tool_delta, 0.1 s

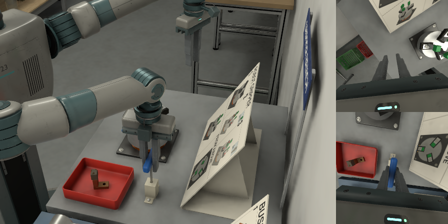R -51 760 806, 0 100 0, 96 0 -26, 17. L 80 650 1207, 0 100 0, -62 0 -78, 28. Base. Camera 877, 0 58 81, 100 0 0

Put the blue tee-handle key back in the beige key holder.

R500499506500500500483 L500500500 B500500500
